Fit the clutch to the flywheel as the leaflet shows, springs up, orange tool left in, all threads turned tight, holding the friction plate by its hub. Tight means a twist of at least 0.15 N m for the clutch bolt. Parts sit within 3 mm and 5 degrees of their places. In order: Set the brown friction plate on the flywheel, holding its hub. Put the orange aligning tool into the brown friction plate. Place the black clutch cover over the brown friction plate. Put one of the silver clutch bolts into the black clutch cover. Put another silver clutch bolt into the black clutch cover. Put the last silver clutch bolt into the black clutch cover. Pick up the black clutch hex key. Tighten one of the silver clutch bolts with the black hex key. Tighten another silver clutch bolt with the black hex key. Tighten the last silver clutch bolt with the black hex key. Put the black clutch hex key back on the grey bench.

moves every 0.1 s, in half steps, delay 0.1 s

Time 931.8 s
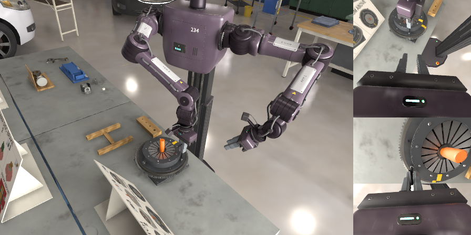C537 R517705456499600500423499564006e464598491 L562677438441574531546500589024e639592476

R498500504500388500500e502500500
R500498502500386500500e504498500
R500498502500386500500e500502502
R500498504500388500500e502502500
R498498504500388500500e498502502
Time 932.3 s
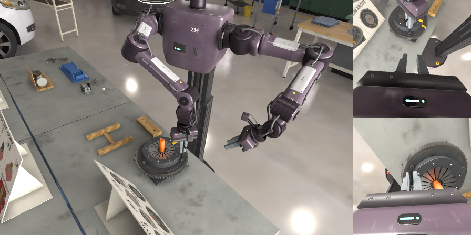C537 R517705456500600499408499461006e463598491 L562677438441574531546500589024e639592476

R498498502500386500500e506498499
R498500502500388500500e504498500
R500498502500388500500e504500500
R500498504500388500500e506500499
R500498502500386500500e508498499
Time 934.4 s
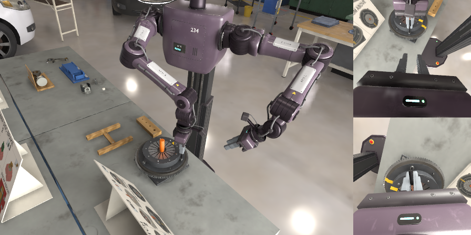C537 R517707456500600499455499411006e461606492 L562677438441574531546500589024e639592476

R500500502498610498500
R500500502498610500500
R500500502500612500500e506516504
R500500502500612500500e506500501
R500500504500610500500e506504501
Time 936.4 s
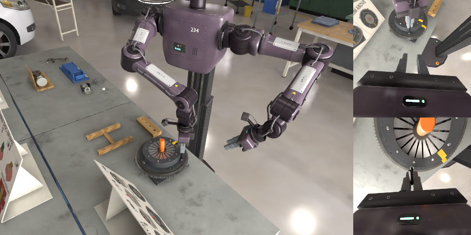C537 R517706456499600500495500600006e460609493 L562677438441574531546500589024e639592476

R498498504500392500500
R500498504500392500500
R500498504500392500500
R500498504500392500500
R498498502500392498500e504484498
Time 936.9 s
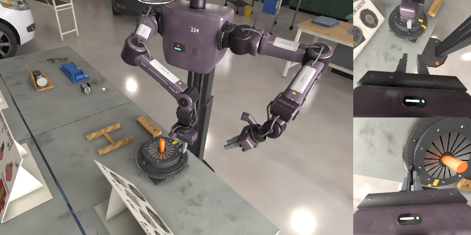C537 R517706456499600500417499555006e463601491 L562677438441574531546500589024e639592476

R498498502500392498500e500498500
R498498504500392500500e502502500
R498498504500392500500e506500499
R500498504500392500500e506500499
R500498502500392500500e504500500
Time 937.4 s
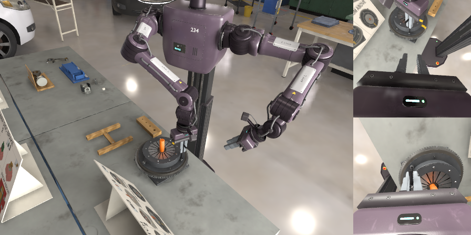C537 R517705456500600500416500446006e463598491 L562677438441574531546500589024e639592476

R500500502500392500500e504504500
R498498502500392500500e504498500
R498498502500392498500e500504500
R500498504500390498500e504500498
R500498504500398500500
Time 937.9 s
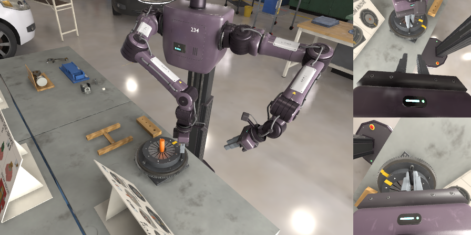C537 R517705456501600500504500400006e463598491 L562677438441574531546500589024e639592476

R500500502500438500500
R500502502500480500500
R498506502
R498508504
hold
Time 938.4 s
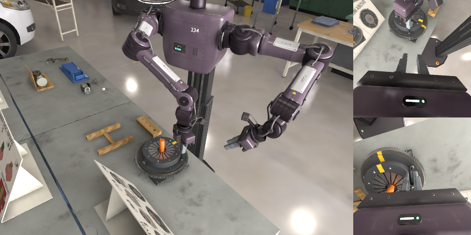C537 R517706456501600500551500414006e465596490 L562677438440574531546500589024e639592476

hold
hold
R500498502500548500500e492534503
R500498504500596500500
R500500504498610498500
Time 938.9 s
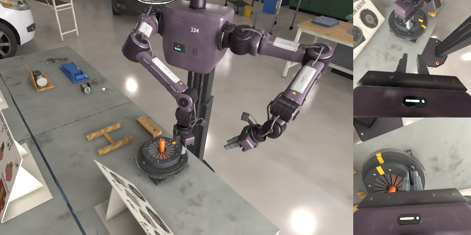C537 R517707456500600500546500411006e464599491 L562677438440574531546500589024e639592476

R500500504498610498500
R500500504500610500500
R500500502500610500500
R500500502500610498500
R498500504500612498500
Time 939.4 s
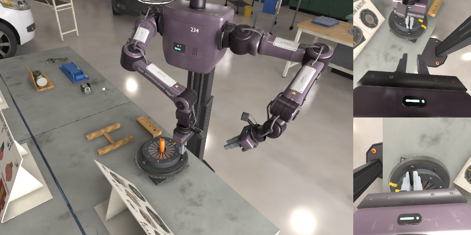C537 R517707456500600499437499422006e460609493 L562677438441574531546500589024e639592476

R500500504498612500500
R500500504500610500500e506510502
R500500502500610500500e510496497
R500498504500610500500e508496497
R500498504498610500500e506502499
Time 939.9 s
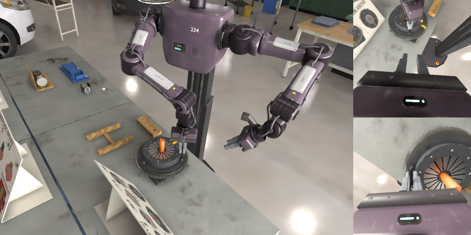C537 R517707456500600500400500508006e460615495 L562677438441574531546500589024e639592476

R500498504500610500500e504500500
R498498502500610500500e510494497
R498498502500610500500e508500499
R498498504500612500500e508502499
R498498504500612500500e508498497
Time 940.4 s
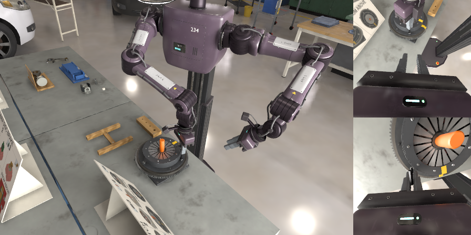C537 R518707456499600500458500591006e460614495 L562677438440574531546500589024e639592476

R500498504500610500500e506498499
R500498504500600500500e508496497
R500492504500554500500
R500486504500498500500
R498488504500444500500
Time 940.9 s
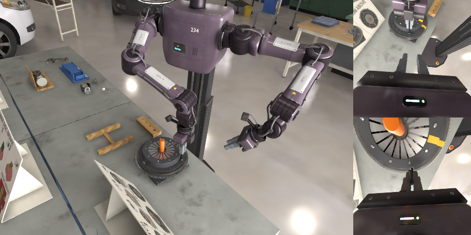C537 R518707456499600500552500585006e460614494 L562677438441574531546500589024e639592476

R498496502500408500500
R500498502500394500500e513466489
R500498502500392500500
R500498504500392500500
R500498504500392500500
